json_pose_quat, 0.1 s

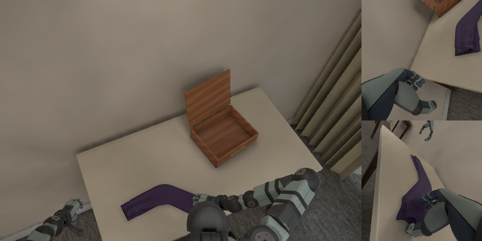R 331 -136 25, 8 11 -99, 65 75 13, 56, tips 12 5 104, 18 73 105, 3 74 105, -11 74 102. L 414 379 122, 1 1 -100, -92 39 -1, 45, tips 13 -10 104, 17 -68 105, 4 -68 105, -11 -68 102. Base. Camera -43 107 1375, 52 -17 -83, -27 -96 3
{"right": {"position": [0.331, -0.136, 0.025], "rotation": [0.020, 0.349, 0.935, 0.064], "gripper": 0.056, "thumb": [0.012, 0.005, 0.104], "index": [0.018, 0.073, 0.105], "middle": [0.003, 0.074, 0.105], "ring": [-0.011, 0.074, 0.102]}, "left": {"position": [0.414, 0.379, 0.122], "rotation": [0.006, -0.553, 0.833, 0.001], "gripper": 0.045, "thumb": [0.013, -0.010, 0.104], "index": [0.017, -0.068, 0.105], "middle": [0.004, -0.068, 0.105], "ring": [-0.011, -0.068, 0.102]}, "base": [0.000, 0.000, 0.000]}

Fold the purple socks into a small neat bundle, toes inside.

{"right": {"position": [0.332, -0.135, 0.016], "rotation": [0.021, 0.349, 0.934, 0.065], "gripper": 0.057, "index": [0.017, 0.074, 0.105], "middle": [0.004, 0.074, 0.105]}, "left": {"position": [0.413, 0.379, 0.122], "middle": [0.004, -0.068, 0.104]}}
